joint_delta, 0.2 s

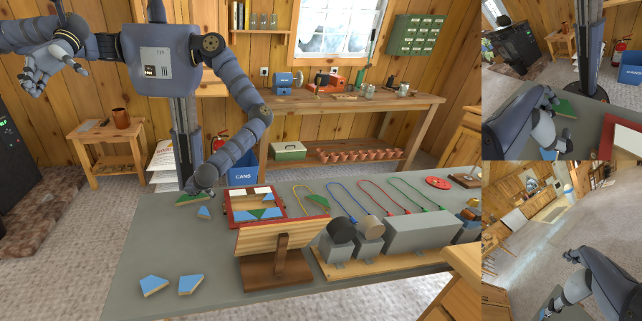R joints 98 41 -82 130 -135 87 -21, 530 -55 1310, 53 67 -52, 71 -69 -17, 96, tips 15 -12 123, 21 106 124, 4 106 125, -13 107 122, -28 104 102. L joints 36 42 -62 79 -87 90 97, 356 234 857, -34 18 -92, 46 89 0, 34, tips 16 -13 110, 15 -81 111, 6 -44 74, -10 -41 65, -22 -39 59. Torso joints 841. Base. Camera 1040 457 1428, -85 -10 -51, -13 99 2

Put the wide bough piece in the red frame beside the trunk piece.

R500501500500500499500500t500500500 L539422428499439570424500t500501501m500500500r500500499l500500500 B500500500
